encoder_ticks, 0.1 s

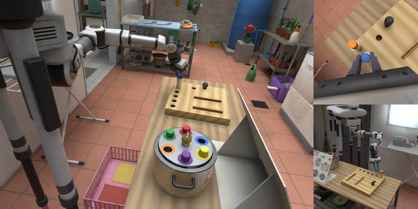R joints -38 94 94 90 110 66 -52, 905 -85 125, 50 -6 -86, -11 -99 0, 26. Torso joints 637. Base. Camera -50 -595 570, 70 48 -52, 60 -80 7
1620,3118,3118,3077,3294,2794,1456,26,637,0,0,2048

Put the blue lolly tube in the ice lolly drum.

1619,3129,3108,3078,3282,2803,1461,16,637,0,0,2048
